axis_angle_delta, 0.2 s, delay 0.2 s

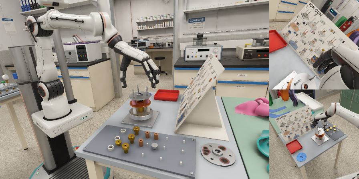R 617 178 170, 1 0 -100, 80 60 1, 110, tips 21 1 177, 30 132 178, 6 132 178, -18 133 172, -39 133 153. Base. Camera 1050 -327 373, -64 70 -33, 75 65 -7

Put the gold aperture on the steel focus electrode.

position: 0.0 0.0 1.4; rotation: -0.27 0.96 0.07 0.3; gripper: 11.0; thumb: 0.0 0.0 0.0; index: 0.0 0.1 0.0; middle: 0.0 0.0 0.0; ring: 0.0 0.0 0.0; little: 0.0 0.1 0.0
base: 0.0 0.0 0.0
